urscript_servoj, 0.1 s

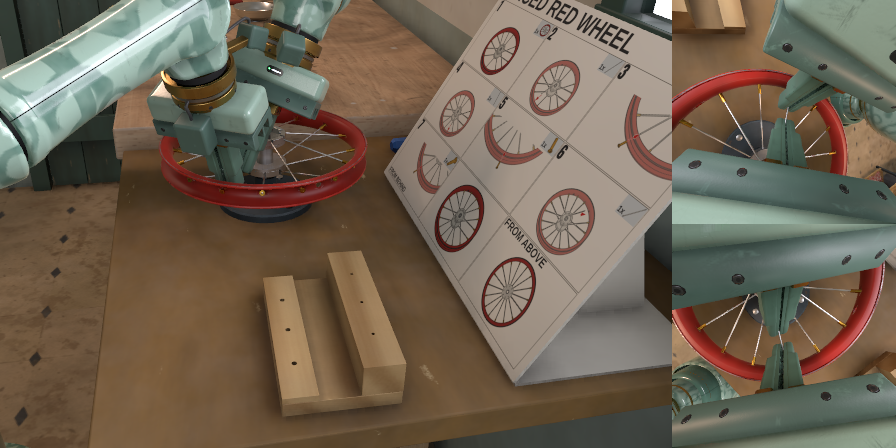R joints 92 -4 -69 70 -136 104 132, 540 131 74, 3 34 -94, 100 -8 0, 2. L joints 117 38 -109 80 -78 96 100, 543 169 81, -27 -40 -88, -96 0 29, 0. Torso joints 222. Base. Camera 806 -490 406, -19 84 -50, 97 24 3
servoj([1.6121, -0.0673, -1.2106, 1.2221, -2.3652, 1.8167, 2.2959]) # right
rq_move(249) # right
servoj([2.0357, 0.6622, -1.9015, 1.4037, -1.3544, 1.6669, 1.7386]) # left
rq_move(254) # left
set_torso([0.222])
set_base([0.000, 0.000, 0.0000])

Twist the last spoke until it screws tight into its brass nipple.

servoj([1.6134, -0.0629, -1.2117, 1.2269, -2.3660, 1.8198, 2.2966]) # right
rq_move(255) # right
servoj([2.0502, 0.7679, -1.8622, 1.6146, -1.4436, 1.4375, 1.8361]) # left
set_base([0.000, 0.000, -0.0001])
